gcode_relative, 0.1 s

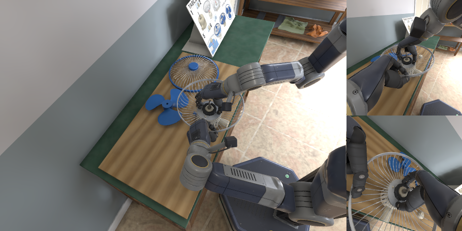R 415 -14 115, -2 -1 -100, 100 -3 -2, 61, tips 15 9 124, 24 85 126, 6 85 125, -10 42 58, -22 41 52. L 356 94 148, -27 -54 -80, -76 63 -17, 0, tips 17 -40 124, 19 -52 125, 7 -45 63, -10 -43 56, -22 -41 51. Base. Camera 270 417 757, 34 -44 -83, -87 -48 -10

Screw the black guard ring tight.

T1 G91 G1 X-0.1 Y0.0 Z0.6 A0.2 B0.3 C9.7 S62.2
T1 M100 (ring) 0.1 -2.2 1.2
T1 M100 (little) 0.8 -0.9 3.4
